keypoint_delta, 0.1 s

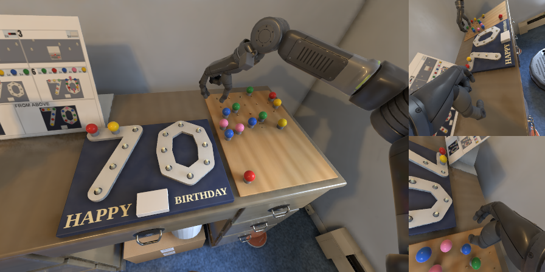R 56 318 451, -1 100 0, -90 -1 44, 37, tips 15 21 125, 24 73 125, 7 73 126, -10 40 66, -22 39 60. L -408 258 118, 0 100 0, -74 0 -68, 32, tips 16 -15 108, 16 -79 109, 6 -44 74, -10 -40 66, -21 -39 59. Base. Head -15 33. Camera 411, 6 75 66, 100 -8 0

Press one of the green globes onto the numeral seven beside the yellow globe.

R560502525505500498497501502t500499500i500501500m500500500r500500500l500500500 L500500500497500497504500503t500500501i500499500m500500500r500500500l500500500 B500500500 E500500
